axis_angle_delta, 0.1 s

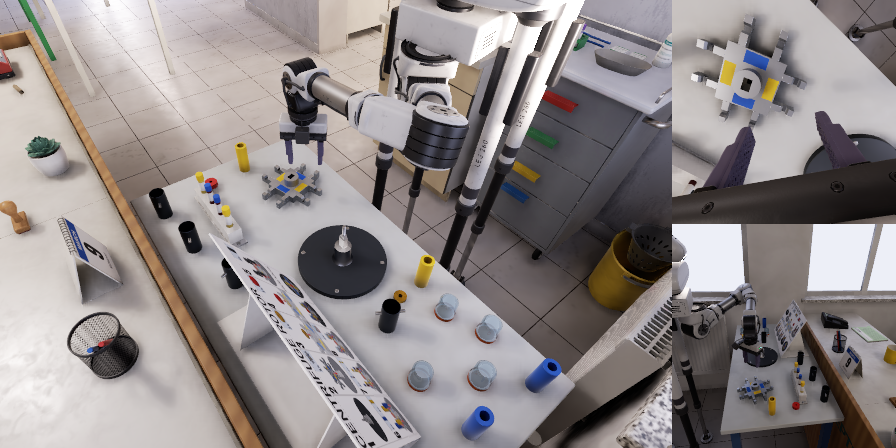R 482 -162 136, -1 0 -100, -65 76 1, 64. Base. Camera 1035 433 774, -51 -44 -74, -68 74 2

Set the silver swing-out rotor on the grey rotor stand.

position: 0.1 -3.6 -3.5; rotation: -0.07 -0.09 0.99 5.1
base: 0.0 0.0 0.0
